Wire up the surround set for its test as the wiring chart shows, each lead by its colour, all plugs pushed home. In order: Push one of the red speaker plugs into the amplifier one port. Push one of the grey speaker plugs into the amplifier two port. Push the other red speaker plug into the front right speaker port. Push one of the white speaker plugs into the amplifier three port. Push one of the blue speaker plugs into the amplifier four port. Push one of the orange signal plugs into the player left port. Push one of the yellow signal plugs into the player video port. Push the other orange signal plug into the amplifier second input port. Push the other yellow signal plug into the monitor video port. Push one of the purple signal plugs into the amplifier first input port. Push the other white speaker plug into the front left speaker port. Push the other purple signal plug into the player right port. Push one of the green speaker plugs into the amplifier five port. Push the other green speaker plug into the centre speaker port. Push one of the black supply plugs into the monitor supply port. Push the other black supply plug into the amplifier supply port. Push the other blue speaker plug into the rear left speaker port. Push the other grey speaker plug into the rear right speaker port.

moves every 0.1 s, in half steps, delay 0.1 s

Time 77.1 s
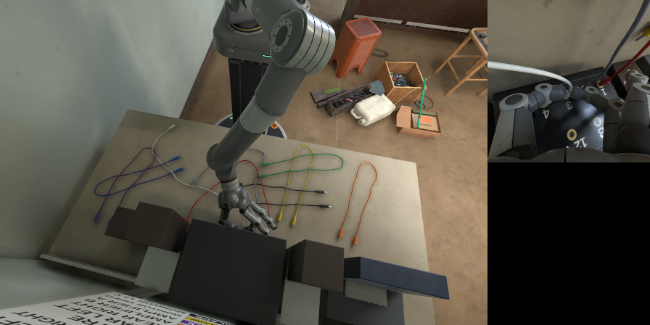C564 R500706278523565427593463496006t500483657i530611668m500512658r470608670e530576348

R502494509t500492502i500510492m500511502e509494504
R502486517t500496500i500507494m500504501r500506495e511490505
R503476521t500499499r500505496
R506466536t500501499m500499500r500505496
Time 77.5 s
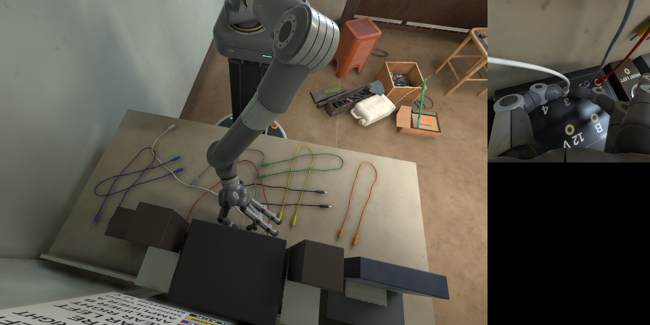C564 R501703280523565427593463496024t500475658i530624658m500523660r470621660e532574349

R506460551502496500500
R494454560501486502500
R477450564501476502500
R453450561503462505500e451470499
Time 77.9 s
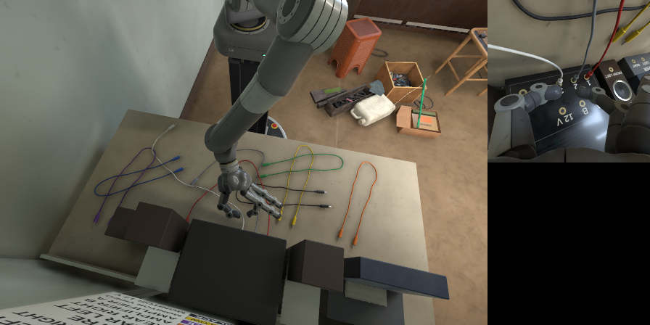C564 R501694292526566429593464502023t500476658i530625657m500522660r470625657e532565352

R436452555503448505500e434486491
R424462550504440507500
R417472548504438507500
R416482550502438509500
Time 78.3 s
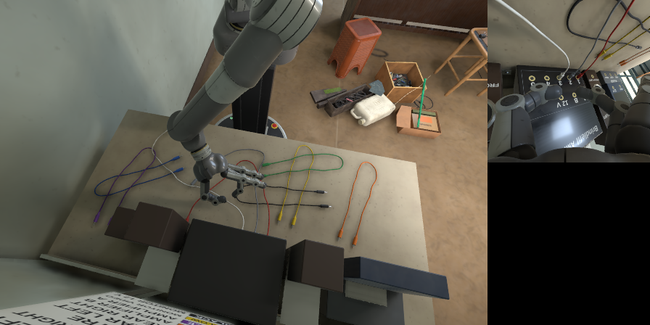C564 R487684304547569445588469537022t500476658i530625657m500522660r470625657e520561351

R418488550502438509500
R418494550502438509500e431540486
R419500549500440508500e437548487
R421504549498440508500e441550490
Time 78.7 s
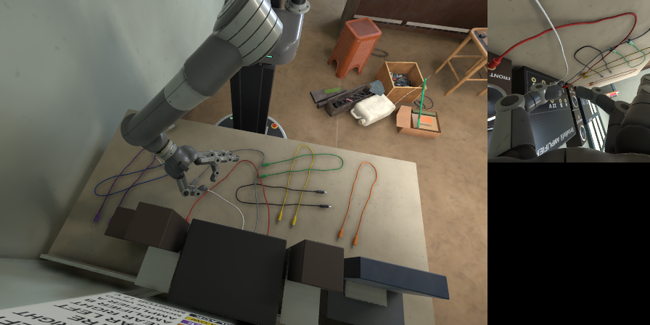C564 R470682315562573471564474572022t500476658i530625657m500522660r470625657e503567347

R421508549496440509500e444548493
R423514547496440509500e450552494
R423520547496440507500e458558496
R425526548494440507500e462562497
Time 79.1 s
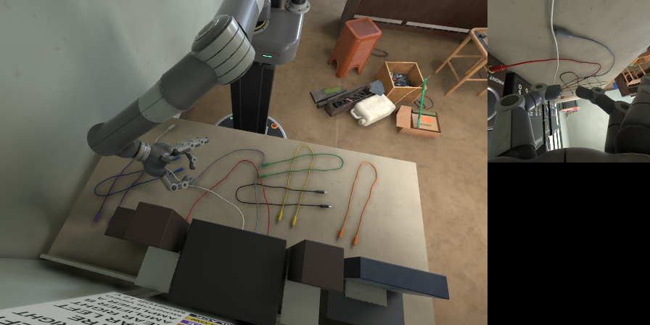C564 R453684326564577499526480595022t500476658i530625657m500522660r470625657e491577346

R427532546494442507500e467564498
R432540545494446507500e475566500
R439544541493450504500e482566500
R449542533493460504500e491562502
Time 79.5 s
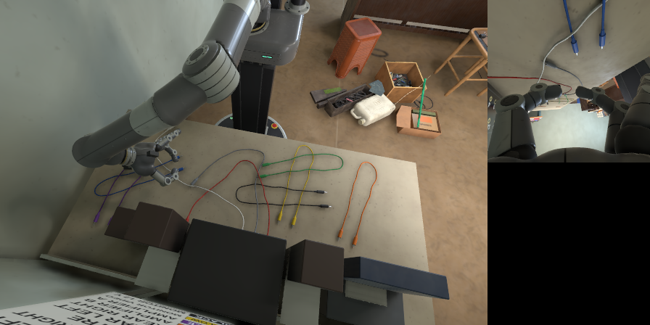C564 R437692337557579521484485598022t500476658i530625657m500522660r470625657e483591346

R461536524495470503500e491548504
R478528515497482503500
R488516507499492504500
R497506503500496502500
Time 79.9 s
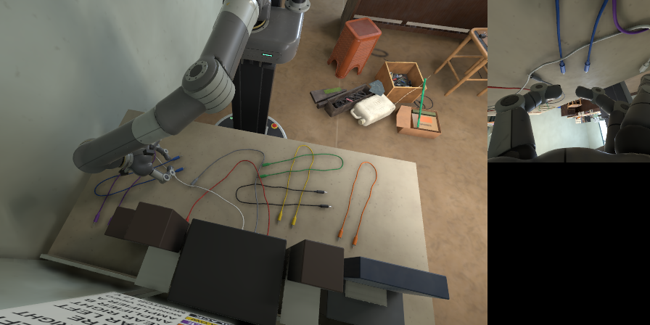C564 R429699342551581530465488593022t500476658i530625657m500522660r470625657e481602346

hold
hold
hold
R499492504
R495486511
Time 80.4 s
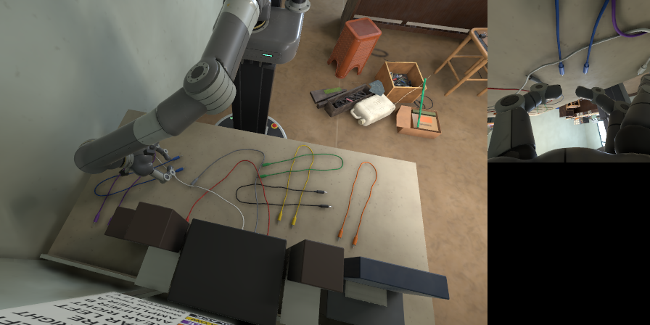C564 R429699342550581530464488592022t500476658i530625657m500522660r470625657e481603346

R489482528
R484484541
R481498547
R484514543
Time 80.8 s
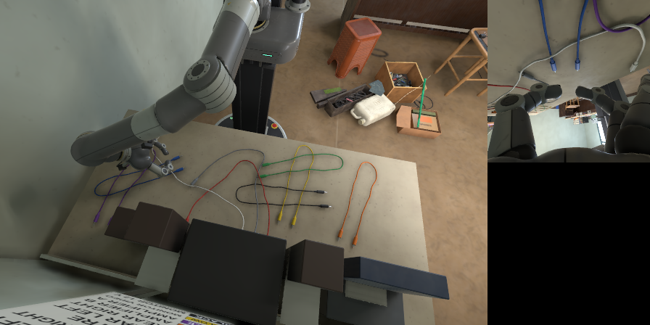C564 R427696348550581530464488593022t500476658i530625657m500522660r470625657e481601346

R489518528
R495514513
hold
R500502502
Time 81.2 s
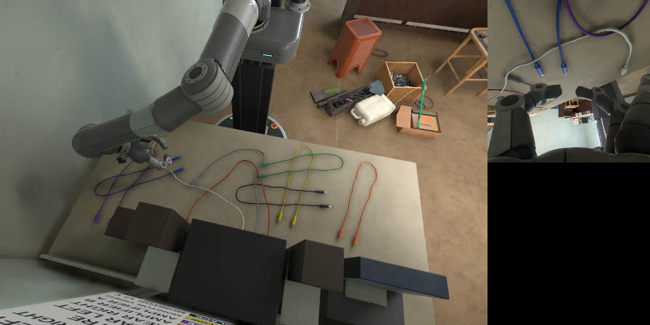C564 R424699355550581530464488593022t500476658i530625657m500522660r470625657e479604347

hold
hold
R497512495500496500500
R492524490500490500500
R487538485500486500500
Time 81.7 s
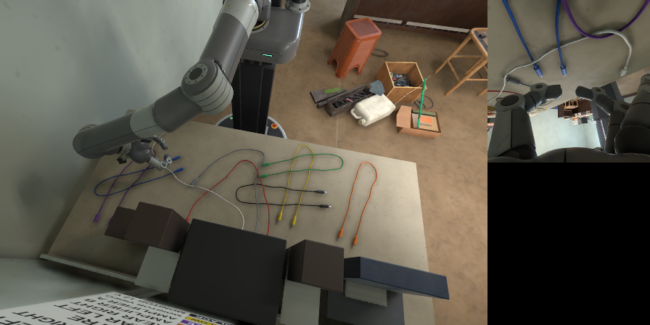C564 R424700355550581530464488592022t500476658i530625657m500522660r470625657e479605347

R485548484500484502500
R490546489500490502500
R497538495500496500500
R504528501
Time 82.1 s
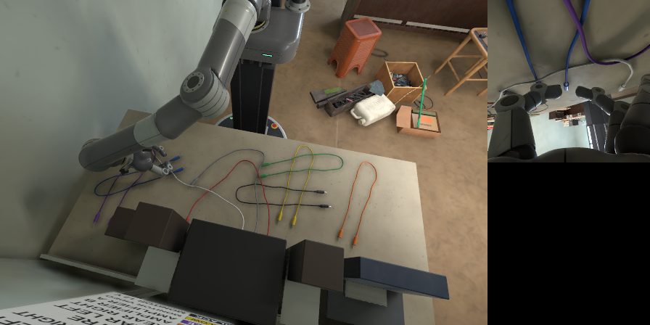C564 R421710352546581536454487588022t500476658i530625657m500522660r470625657e476612349

R509518506e517516498
R516510510
R524504512
R525504514
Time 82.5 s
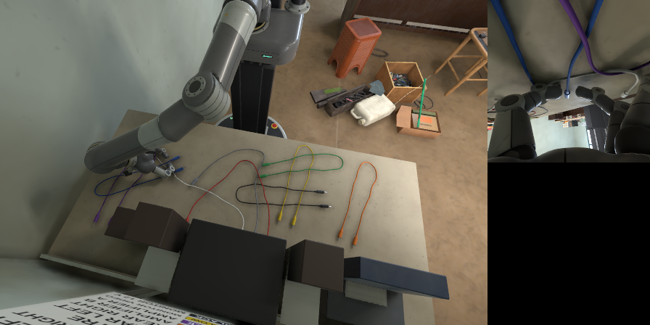C564 R423714352546581535454488588022t500477657i530625657m500522660r470625657e478615349

R525504514t500499501
R522504511
R517504508
hold
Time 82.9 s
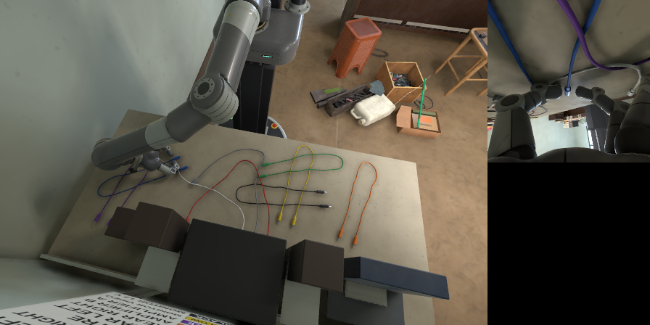C564 R427714355546582535454488588022t500477657i530625657m500522660r470625657e483615348

Rt500499502
hold
hold
R507506504502504500500t500504501m500495500
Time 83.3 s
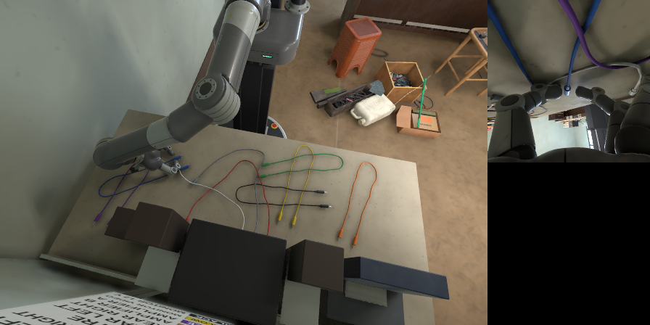C564 R428714355546582535454488588022t500477657i530625657m500522660r470625657e484615347

R509506504502506500500
R507506504502504500500m500495500
R505506503t500504500m500495499
Rm500495500
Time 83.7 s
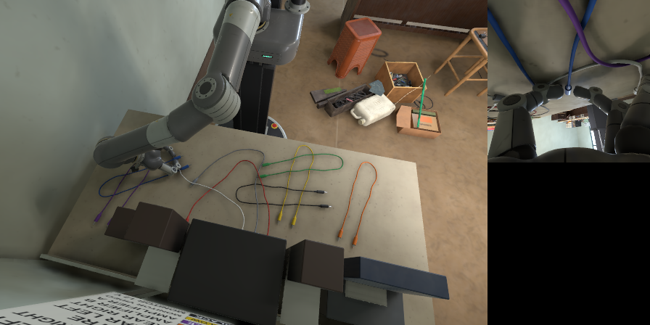C564 R429714355547582533457489590015t500480658i530625657m500518660r470625657e484614347

Rt500503500m500495500
Rt500504500m500495500
Rm500495500
Rt500504500m500499500
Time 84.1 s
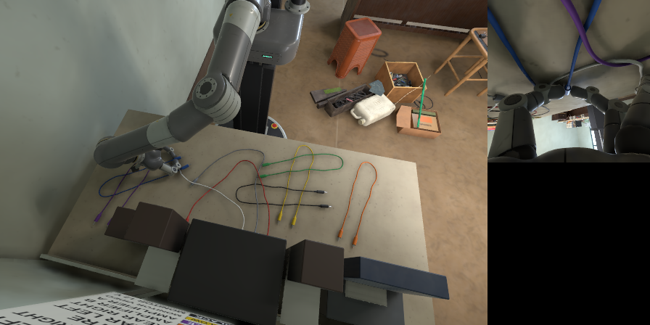C564 R429714355547582533457489590007t500482658i530625657m500512660r470625657e484614347

Rt500504498i500497502m500492496r500497502
Rt500510495i500493506m500484490r500493506
Rt500514492i500493506m500477485r500493506
Ri500492506r500492506
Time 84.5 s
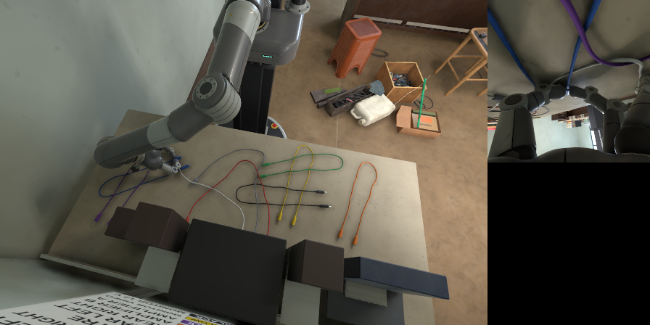C564 R429714355547582533457488589005t500482658i530623658m500511660r470622659e484614347

Ri500492506r500492506
Rt500515491r500492506
Ri500492506m500477485r500492505
Rr500492505
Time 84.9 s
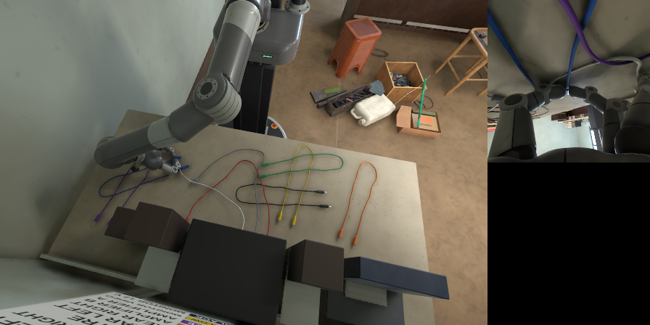C564 R429714355547582534457488589005t500482658i530620660m500510660r470613666e484614347

Rr500492505
R501504502r500492505
R501502502i500492506r500492504
R502494500
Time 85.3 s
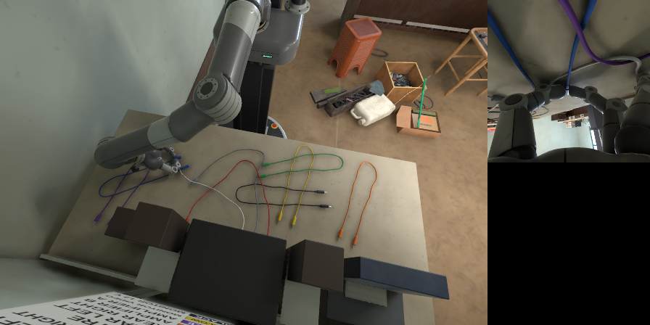C564 R429713355546582534457487589005t500482658i530620661m500510661r470604672e484614347

R502482500
R502464500t500516491i500492505r500496501
R504448499500504500500t500514492i500492505m500479486
R513434491500512500500t500511494i500492505m500484490r500496502
